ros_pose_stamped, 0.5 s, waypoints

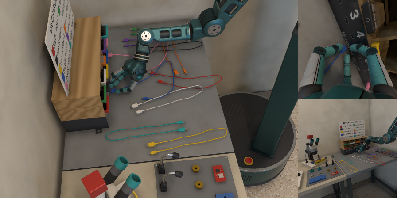R 503 435 30, 54 59 -60, 84 -36 40, 26, tips 0 -23 153, 15 9 152, -20 12 152. Base. Camera -121 1105 1058, 35 -51 -78, -86 -50 -6
pose: {position: {x: 0.5029, y: 0.4346, z: 0.0304}, orientation: {x: -0.695, y: -0.562, z: -0.442, w: 0.070}}
gripper: {position: 0.0260}
thumb: {thumb_x: 0.0000, thumb_y: -0.0229, thumb_z: 0.1529}
index: {index_x: 0.0151, index_y: 0.0087, index_z: 0.1522}
middle: {middle_x: -0.0205, middle_y: 0.0118, middle_z: 0.1525}
base: {forward: 0.0000, left: 0.0000, turn_left: 0.000}

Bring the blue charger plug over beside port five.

pose: {position: {x: 0.5042, y: 0.4357, z: 0.0215}, orientation: {x: -0.695, y: -0.563, z: -0.442, w: 0.071}}
gripper: {position: 0.0266}
thumb: {thumb_x: 0.0000, thumb_y: -0.0231, thumb_z: 0.1529}
index: {index_x: 0.0150, index_y: 0.0085, index_z: 0.1521}
middle: {middle_x: -0.0205, middle_y: 0.0120, middle_z: 0.1524}
